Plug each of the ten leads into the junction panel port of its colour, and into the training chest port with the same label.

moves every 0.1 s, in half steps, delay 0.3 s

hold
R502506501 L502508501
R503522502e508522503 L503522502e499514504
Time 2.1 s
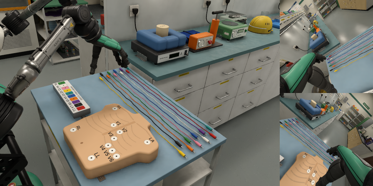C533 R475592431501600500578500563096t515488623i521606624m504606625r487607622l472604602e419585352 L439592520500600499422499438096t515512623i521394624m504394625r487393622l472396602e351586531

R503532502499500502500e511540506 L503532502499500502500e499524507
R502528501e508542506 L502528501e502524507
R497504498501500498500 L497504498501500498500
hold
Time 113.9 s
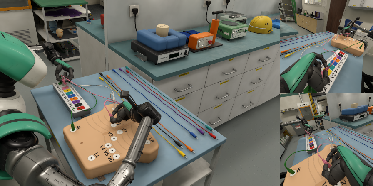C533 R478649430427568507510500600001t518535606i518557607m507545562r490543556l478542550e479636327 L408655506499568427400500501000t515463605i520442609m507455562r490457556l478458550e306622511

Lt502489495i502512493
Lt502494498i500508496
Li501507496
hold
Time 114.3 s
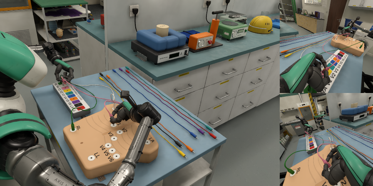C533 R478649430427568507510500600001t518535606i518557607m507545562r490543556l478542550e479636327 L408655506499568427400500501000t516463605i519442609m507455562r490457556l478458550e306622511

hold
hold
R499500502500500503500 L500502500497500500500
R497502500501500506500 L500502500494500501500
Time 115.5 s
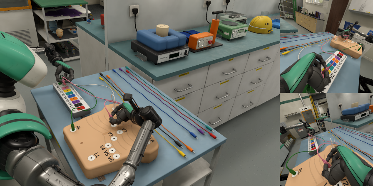C533 R477650430422562507508498600001t518535606i518557607m507545562r490543556l478542550e479637327 L408656505499561421400499501000t517464606i519443609m507455562r490457556l478458550e307623512

R497506500502498504500 L498508499492500501500
R497508500500500503500 L498510499
hold
hold
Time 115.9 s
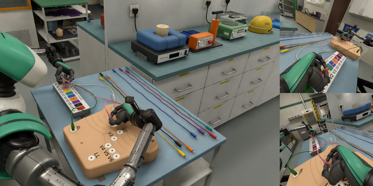C533 R476651430419559508507496600001t518535606i518557607m507545562r490543556l478542550e479638328 L408656505499556417400498500000t516463606i518443609m507455562r490457556l478458550e308623513

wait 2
L498502499499498502500
hold
L498502496499498502500
L498504496498498503500
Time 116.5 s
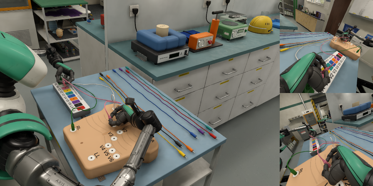C533 R475652430419558508507496600001t518535606i518557607m507545562r490543556l478542550e479639327 L408657505499555417400498500000t516463606i518443609m507455562r490457556l478458550e308624513

hold
L500502497500498503500
hold
hold
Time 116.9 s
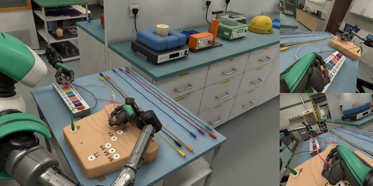C533 R475652430419558508507496600001t518535606i518557607m507545562r490543556l478542550e479639327 L408657504499555416400496499000t516463606i518443609m507455562r490457556l478458550e308623513

hold
R499500502 L498502499497498500500
R496502502 L497502498499498502500
R497504500
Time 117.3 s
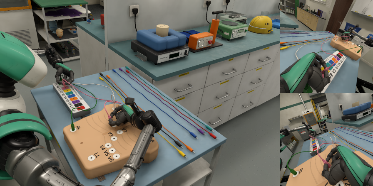C533 R475652430419558508507496600001t518535606i518557607m507545562r490543556l478542550e479639327 L408657504498555417400494498000t516463606i518443609m507455562r490457556l478458550e307623512

L498504499
R500502500
R500502500 L497506500
R502502501
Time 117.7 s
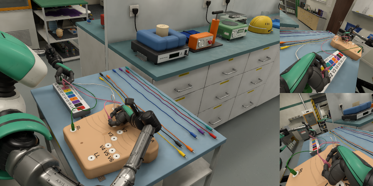C533 R475653431419558508507496600001t518535606i518557607m507545562r490543556l478542550e479639327 L408657504498555417400494498000t516463606i518443609m507455562r490457556l478458550e307623512

R502502501 L497506500
hold
L498506499
hold
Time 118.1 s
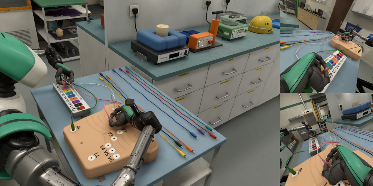C533 R475653431419558508507496600001t518535606i518557607m507545562r490543556l478542550e479639327 L408658504498555417400494498000t516463606i518443609m507455562r490456555l478458550e307623512

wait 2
R500500500
L497506498
L497508498
R500502500
hold
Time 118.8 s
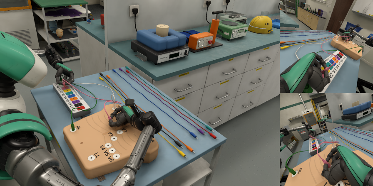C533 R475653431419558508507496600001t518535606i519557607m507545562r490543556l478542550e479639328 L408658504498556417400494498000t516463606i518443609m507455562r490456555l478458550e307623512

Rt499506498
Rt499507497i502492496
Rt499509496i502491495
Rt499510495i502490494
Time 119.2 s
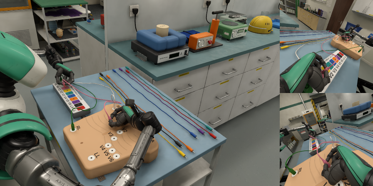C533 R476654431419558508507496600001t519535606i519557607m507545562r490543556l478542550e479639328 L408658504498556417400494498000t516463606i518443609m507455562r490456555l478458550e307623512

R500500500t500511494i502489493
Rt500513493i502488492
Rt500511494i499490494
Rt500513494
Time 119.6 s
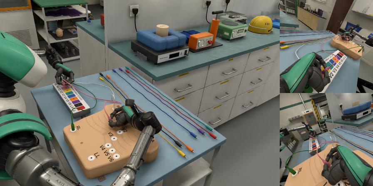C533 R476654430419558508507496600000t518535606i520557607m507545562r490543556l478542550e479639327 L408658504498556417400494498000t516463606i518443609m507455562r490456555l478458550e307623512

Ri502488493
Rt500511494i501490493
Rt501512493i503489492
Rt500508496i502492495
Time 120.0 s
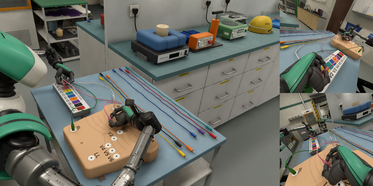C533 R475653430419558508507496600000t518535606i519557608m507545562r490543556l478542550e479639327 L408658504498556417400494498000t516463606i518443609m507455562r490456555l478458550e307623512

Rt500505498i501495497
hold
Rt500506497i501494496
Rt500507496i502492495
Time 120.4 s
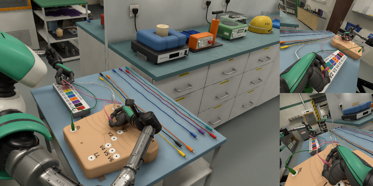C533 R475654431419558508507496600000t518535606i518557608m507545562r490543556l478542550e479639327 L408658504498556417400494498000t516463606i518443609m507455562r490456555l478458550e307623512

Rt500509496i502491495
Rt500510495i502490494
Rt500506497i501494496
Rt500507497i501493496
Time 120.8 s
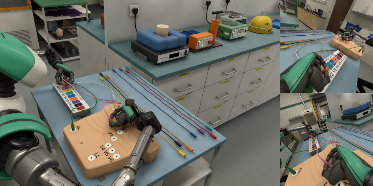C533 R476654430419558508507496600001t518535606i519557608m507545562r490543556l478542550e479639327 L408658504498556417400494498000t516463606i518443609m507455562r490456555l478458550e307623512

Rt499506497i500494496
Rt499505498i500495497
hold
Rt500507497i501493496
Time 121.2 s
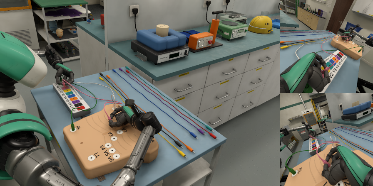C533 R476654430419558508507496600001t518535606i519557608m507545562r490543556l478542550e479639327 L408658504498556417400494498000t516463606i518443609m507455562r490456555l478458550e307623512

Rt500508496i502492495
Rt500509495i502491494
Rt500510495
Rt500508496i501492495
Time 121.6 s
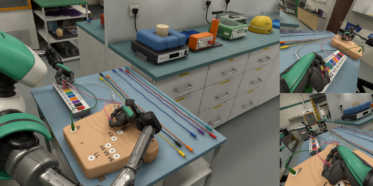C533 R475653430419558508507496600001t518535606i518557608m507545562r490543556l478542550e479639327 L408658504498556417400494498000t516463606i518443609m507455562r490456555l478458550e307623512

Rt500505498i501494497
hold
hold
Rt500507497i501493496
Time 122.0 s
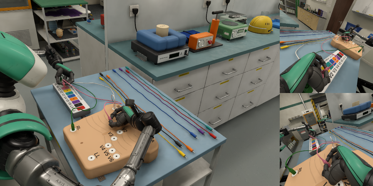C533 R476654430419558508507496600001t518535606i519557607m507545562r490543555l478542550e479639327 L408658504498556417400494498000t516463606i518443609m507455562r490456555l478458550e307623512

Rt500505498i501494497
hold
Rt500506497
Rt500508496i502492495
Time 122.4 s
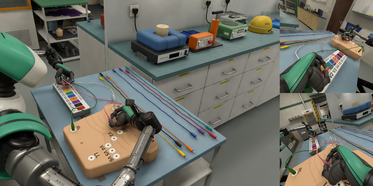C533 R476654430419558508507496600001t518535606i518557608m507545562r490543555l478542550e479639327 L408658504498556417400494498000t516463606i518443609m507455562r490456555l478458550e307623512

Rt499506497i501494496
Rt500506497
Rt500508496i501493495
Rt500507497i501493496
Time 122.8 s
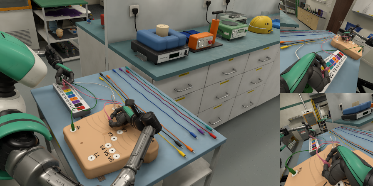C533 R476654430419558508507496600001t518535606i519557608m507545562r490543555l478542550e479639327 L408658504498555417400494498000t516463606i518443609m507455562r490456555l478458550e307623512

Rt500508496i501492495
R500500500501500498500t501510495i502491494
R502500501t501509496i502491495
R503500500500500497500t500508496i501492495 L497506500
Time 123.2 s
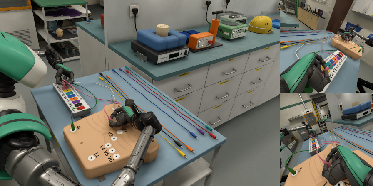C533 R476654430419558508507496600001t517535606i518557607m507545562r490543555l478542550e479639327 L408658504498555417400494498000t516463606i518443609m507455562r490456555l478458550e307623512

R503498500499500494500t499505498i501494497 L497506500500498500500
R504498501499500494500 L499504502503498500500
R506498502499500494500 L498504503506500499500
R507500500498500493500t500506497 L498502506507500500500
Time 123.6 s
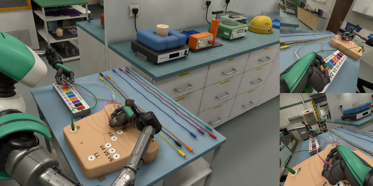C533 R476654430420559508507496600001t518535606i518557607m507545562r490543555l478542550e479639327 L408658504498555417400494498000t516463606i518443609m507455562r490456555l478458550e307623512

R506500499500498493500 L499502509507498500500
R504498501500498493500 L499502509506498499500
R504500501499500494500 L497502510507498500500
R504500501499500494500 L497500510507498500500
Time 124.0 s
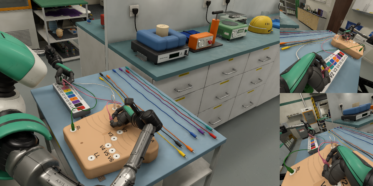C533 R477654430423563507506496600001t517535607i518557608m507545562r490543555l478542550e479639328 L408659504498559419400494497000t517463606i519443609m507455562r490457556l478458550e307623512

R504500501499500494500 L499500512507500500500
R504500501498500493500 L499500512508500499500
hold
L498502506503498500500
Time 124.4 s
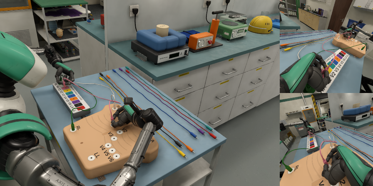C533 R478654430426566507506496600001t517535607i518557608m507545562r490543555l478542550e480638328 L408659506499563422400494496000t517463606i519442609m507455563r490457556l478458550e307622512

hold
hold
hold
hold
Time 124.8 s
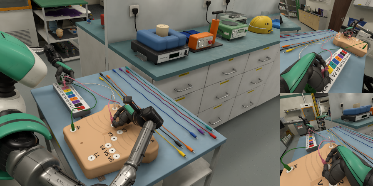C533 R479654430428569506506497600000t517535607i519556607m507545562r490543555l478542550e480638328 L408659507499566425400495496000t517463606i518442609m507455563r490457556l478458550e307622511

R499500502 L498500503
hold
hold
hold
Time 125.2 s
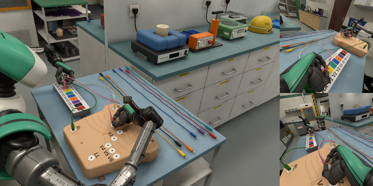C533 R479654430428569506505497600000t517535607i519556607m507545562r490543555l478542550e480638328 L408659507499566425400495496000t517463606i518442609m507455563r490457556l478458550e306622511

R499500502
hold
hold
hold
R499502502 L498502503
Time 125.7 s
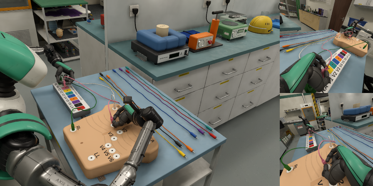C533 R479654430428569506506497600000t517535607i519556607m507545562r490543555l478542550e480638328 L408659507499566425400495496000t517463606i518442609m507455563r490457556l478458550e306622511

hold
Rt500508496
R499502502t500509495i501494497 L499502504
Rt501511494i502492496 L499504504
R499504502t501512494i502491495
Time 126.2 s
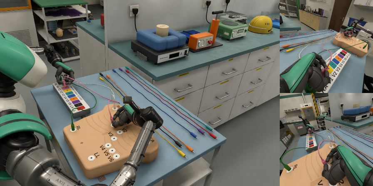C533 R479654430428569506506497600000t517535607i519556607m507545562r490543555l478542550e480638328 L408659507500566425400495496000t517463606i518442609m507455563r490457556l478458550e306622511

Rt501513493i502489494
Rt501513493i501488492 L496504505
R499504502 L496506505
Rt502509496i500491495 L498506503
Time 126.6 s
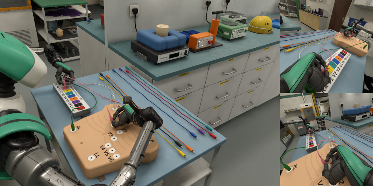C533 R479654430428569506506497600000t517536606i520557608m507545562r490543555l478542550e480638328 L408659507500566425400495496000t517463606i518442609m507455563r490457556l478458550e307622511

Ri498493497 L498506503
Rt501499503i497500503m499499512r500497511l501497509 L496506505
R499500502t501498502i500501501
Rt502504498i501495497m500500507r500499506l501499505
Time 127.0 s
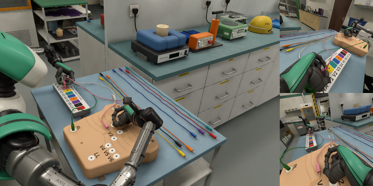C533 R479655430428569506505497600000t517542604i521551606m507545562r490543555l478542550e480638328 L408660507500566425400495496000t517463606i518442609m507455563r490457556l478458550e306622511

Rt502511494i502489493m500500498r500501498l500501498 L499500502
Rt502513492i502488492r500500497l501500497
Rm500500497r500500497l501500498
R500498500i502488492m500500497r500500497l500501498
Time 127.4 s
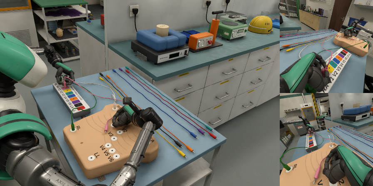C533 R479655430428569506506497600000t517541606i519552607m506544572r490540564l479539557e480638328 L408660507500566425400495496000t517463606i518442609m507455563r490457556l478458550e307622511

Rm500500497l500500498
Rt502510494i502491494m500500497r500500497l500500498
Rt501505497i501495497m500500497l500501498
Rt501501499i501499499m500500497r500501497l500501498 L499500502
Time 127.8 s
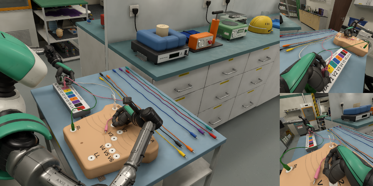C533 R479655430428569506505497600000t517541606i520552608m506544568r490540561l479540555e480638328 L408660507500566425400495496000t517463606i518442609m507455563r490457556l478458550e307622511

Rm500501498r499501499
Rm500501501r499502500l500500501
Rm500500503r500501502 L499500502
Rl500500502 Li503515491
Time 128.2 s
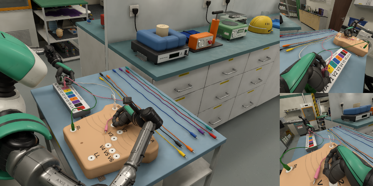C533 R479655430428569506505497600000t517541606i520552608m506544564r490541557l479541552e480638328 L408660507500566425400495496000t517463606i518442609m507455563r490457556l478458550e307622511

Rm500500502 Lt502489494i502512492m500500502r500501501l500501501
Rr500500501 Lt501496498i501505496m500501506r500502504l501502505
Rm500500501 Lt500502500i500499498m500501510r500501506
Lt500504500i500498498m500501508r500502508l501501507
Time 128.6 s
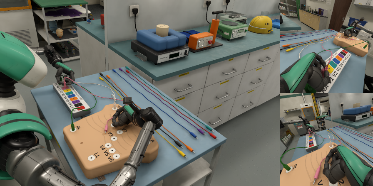C533 R479655430428569506505497600000t517541606i520552608m506544567r490542559l478541554e480638328 L408660507500566425400495496000t517463606i518442609m507455563r490457556l478458550e307622511

Rl501499501 Li500498499m499500507l500501506
L500498500l500500505
L500484507509506494500m499500503r500500502l500500504
L500466517520510490500r500500501
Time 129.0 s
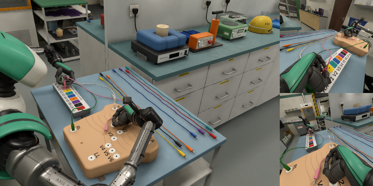C533 R479655430428569506505497600000t517541606i520552608m506544568r490542560l479540554e480638328 L408660507500566425400495496004t517467606i518439608m506457573r490460564l479461558e306622511

L500468517516508492500m500500499l500499500
Ll500500499
Li500501500l500500498
Lt500499500
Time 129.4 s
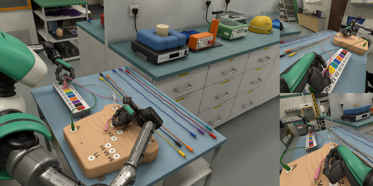C533 R479655430428569506505497600000t517541606i520552608m506544568r490542560l479540555e480638328 L408655510500573432400500500005t517467606i518439608m506457576r490460566l479461561e307622512

hold
Lt501495498i501504498m500500498r500500499l500500499
Lt500497500i500504500m501500500r499500500l501500500
Lt500498499i500502499r500500499
Lt500502501i500500501m500500501r500500501
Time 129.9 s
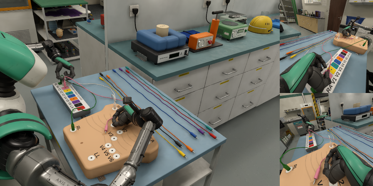C533 R479655430428569506505497600000t517541606i520552608m506544568r490542560l479540555e480638328 L408655510499573432400500501003t517466606i518439608m506457574r490460566l479461560e307622512

Li500501500
Lt501496498i501506498m500500498r500500498l500500499
Lt500498500i500501500m500499500r500499500l499500500
Lt500496499i500503499m500500499r500500499l500500499
Lt499501502i499498502m500500501r500500501l500500501
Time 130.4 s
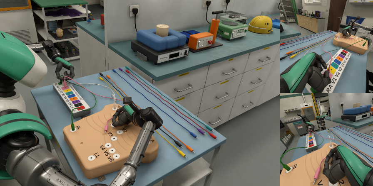C533 R479655430428569506505497600000t517541606i520552608m506544568r490542560l479540555e480638328 L408655510499573432400500501000t518465606i519443607m506457574r490460566l479461560e307622512

Lt500501501
hold
Li500499500
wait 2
L500498493
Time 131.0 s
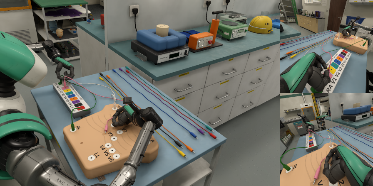C533 R479655430428569506505497600000t517541606i520552608m506544568r490542560l479540555e480638328 L408655510499573432400500501000t518463606i519443608m507457574r490460566l478461560e307622512

L502500484
L501508486
L499518494
L498522499
L500524500
L500526500
